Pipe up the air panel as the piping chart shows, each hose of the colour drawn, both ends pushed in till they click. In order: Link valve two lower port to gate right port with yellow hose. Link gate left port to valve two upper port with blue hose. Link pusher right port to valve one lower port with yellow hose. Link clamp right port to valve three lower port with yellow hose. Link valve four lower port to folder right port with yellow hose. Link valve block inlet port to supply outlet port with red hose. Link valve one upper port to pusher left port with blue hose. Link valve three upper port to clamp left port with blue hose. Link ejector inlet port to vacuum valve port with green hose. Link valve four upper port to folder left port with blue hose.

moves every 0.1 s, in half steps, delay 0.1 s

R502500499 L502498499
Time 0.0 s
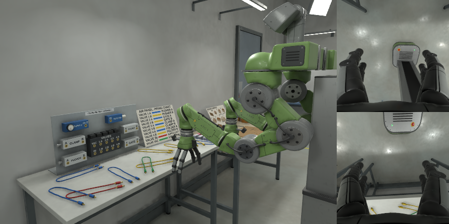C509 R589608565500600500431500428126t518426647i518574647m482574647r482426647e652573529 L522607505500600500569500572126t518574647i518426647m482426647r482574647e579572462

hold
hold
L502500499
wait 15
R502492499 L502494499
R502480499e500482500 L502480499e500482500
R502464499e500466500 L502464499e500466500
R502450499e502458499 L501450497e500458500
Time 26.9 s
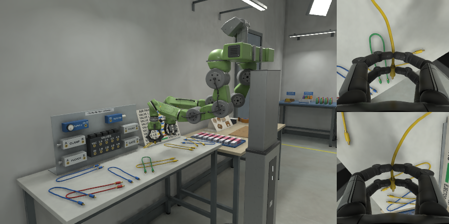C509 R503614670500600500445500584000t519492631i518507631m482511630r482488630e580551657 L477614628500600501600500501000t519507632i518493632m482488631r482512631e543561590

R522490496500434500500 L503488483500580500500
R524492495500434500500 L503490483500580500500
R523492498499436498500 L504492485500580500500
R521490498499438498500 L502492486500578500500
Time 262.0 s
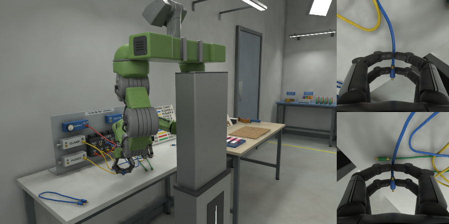C509 R466627589500600500451500587000t519492631i518508631m482512629r482487629e530568547 L439630543500600500600500495000t518509632i518494631m482489629r482511630e468569471

R504482505500420500500 L489476483500580500500
R504484505499422498500 L489476483498580501500
R502486504499432498500m500472478 L487476482498578501500
R498486501500444500500 L485472483500576500500
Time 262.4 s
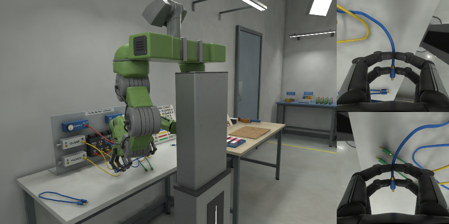C509 R466624590501600500415501553000t518493631i518507631m482512629r482487629e529569547 L437625540500600500584500446000t518509632i518494631m482489629r482511630e468569470

R479482494500450500500 L474456488500570500500
R460476486500452500500 L463440492500562500500
R442468481500446500500 L448432494500558500500
R434464479500440500500 L438436497500558500500
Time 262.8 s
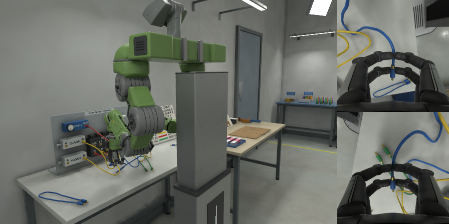C509 R459619588501600500401501512000t518493631i518507631m482511629r482487629e524568550 L428613537500600500544500410000t518508632i518494631m482489630r482512630e467567472

R430464476500438500500 L427456496500566500500
R430464476498438501500 L418478496498574501500i500531471
R430462476498438501500 L413492495499578503500
R431462478501436502500 L413494495501580502500m500529476
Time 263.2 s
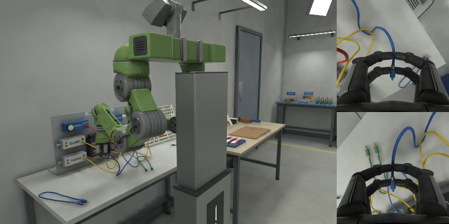C509 R445612584501600500404501472000t518493631i518506631m482511629r482487629e515566553 L414607536500600500500500400000t518509632i518494631m482489630r482512630e462566478

R434464479501438502500e439496512 L415488495501578502500t500477480e455484531
R438466477498442501500e441490511 L420480495501574502500r500470476e454474529
R448470481499452503500 L436476496501560502500e459478525
R464478486501464502500m500472477 L454480496501544502500m500530476e467486518
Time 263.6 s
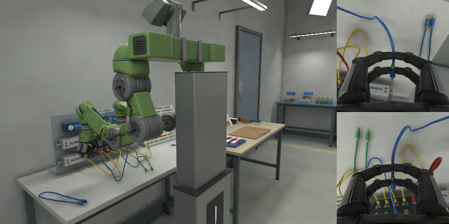C509 R431605579500600500426500433000t518493631i518506631m482512630r482488629e503563555 L396605535501600500447501415000t518508632i518494631m482489630r482512630e452564485

R483488493500482500500 L477486498499524503500i500532471e480492510
R496494497498494501500 Le493498503
L504498500501502502500
hold
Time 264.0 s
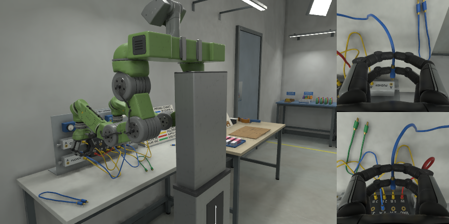C509 R427603578500600500435500424000t518493631i518506631m482512630r482488629e498562556 L391603535500600500435500424000t518508632i518494631m482489630r482512630e447562487

hold
hold
hold
hold
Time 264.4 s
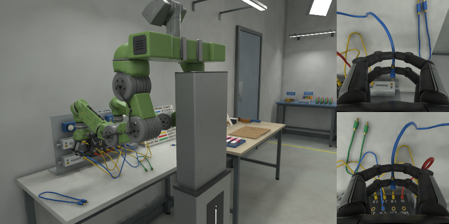C509 R427603578500600499434500425000t518493631i518506631m482512630r482488629e498562556 L391603535500600501435500424000t518508632i518494631m482489630r482512630e448562487

hold
hold
B506500500
B514500500
R498500501 B518500500
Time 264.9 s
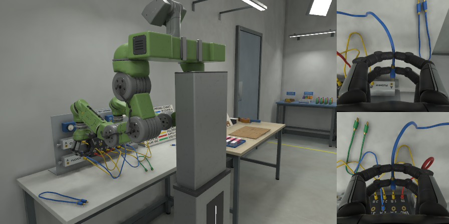C509 R427602578500600500434500425000t518493631i518506631m482512630r482488629e496562557 L390602535500600501435500424000t518508632i518494631m482489630r482512630e445562489

B513500500
hold
hold
hold
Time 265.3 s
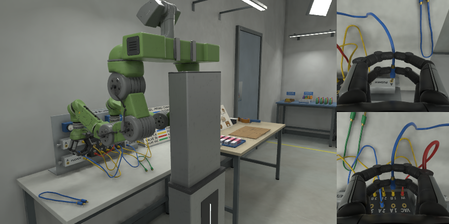C509 R421604583501600499434500425000t518493631i518506631m482512630r482488629e493562560 L385604540501600500435500424000t518508632i518494631m482489630r482512630e443562491

hold
hold
hold
hold
